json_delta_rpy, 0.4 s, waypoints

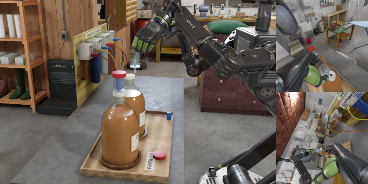R 444 -85 411, -15 98 16, 93 19 -32, 96, tips 15 -12 123, 21 106 124, 4 106 125, -13 107 122, -28 104 102. L 615 311 359, 39 -19 -90, -46 -89 -1, 21, tips 15 -21 124, 15 -70 125, 6 -44 63, -10 -42 56, -22 -42 51. Camera 600 1366 585, 0 -94 -34, -100 -1 1

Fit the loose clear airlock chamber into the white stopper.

{"right": {"position": {"x": -0.1, "y": 0.1, "z": 0.0}}, "left": {"position": {"x": 14.2, "y": -7.2, "z": -4.1}, "rotation": {"roll": 0.2, "pitch": 0.7, "yaw": 0.0}, "grip": 0.06, "thumb": {"thumb_x": 0.9, "thumb_y": -17.3, "thumb_z": -3.8}, "index": {"index_x": 2.1, "index_y": 17.1, "index_z": -4.3}, "middle": {"middle_x": 0.0, "middle_y": -0.1, "middle_z": 0.0}, "ring": {"ring_x": -0.2, "ring_y": 0.7, "ring_z": 0.2}, "little": {"little_x": 0.6, "little_y": 0.8, "little_z": 0.6}}}
